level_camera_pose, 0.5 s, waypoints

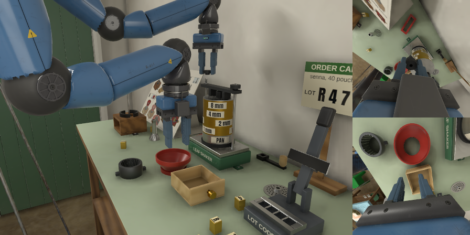R -1 238 628, 0 100 -1, 92 0 38, 38. L 107 79 884, -1 100 0, 92 1 -38, 29. Base. Camera 361, 0 27 96, 100 2 0
R500560407500600499592500538038 L527520471499600500592501462029 B500500500

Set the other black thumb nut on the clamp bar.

R500560407500600500592500539038 L525522467500600500592500461000
